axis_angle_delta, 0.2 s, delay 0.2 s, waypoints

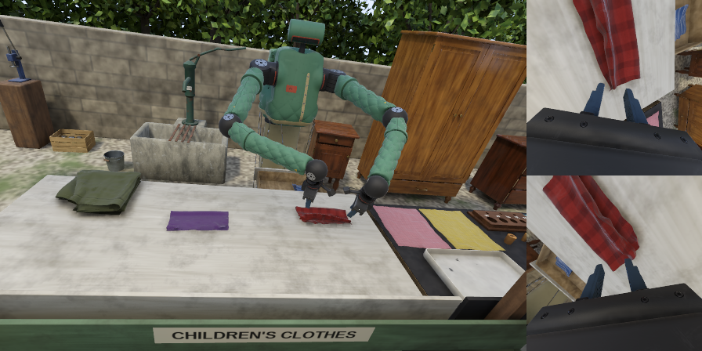R 865 -24 899, -31 14 -94, 82 -46 -34, 38. L 913 161 894, -44 -3 -90, -79 49 37, 35. Base. Camera 1838 -406 1565, -86 14 -48, 9 99 12

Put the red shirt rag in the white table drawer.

right position: -1.9 0.7 0.5; rotation: -0.17 -0.58 -0.80 15.2
left position: 0.1 -1.2 0.6; rotation: -0.51 -0.47 -0.72 14.1; gripper: 4.1
base: 0.0 0.0 0.0
